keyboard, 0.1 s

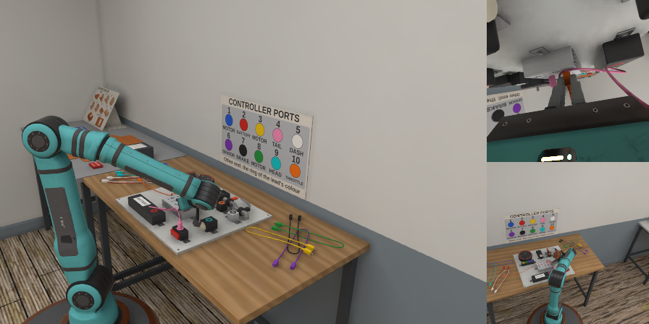R -214 654 1329, -46 52 72, -84 0 -54, 12. Base. Camera 725, 1 33 94, 100 -3 0

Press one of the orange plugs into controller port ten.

> r4 x12
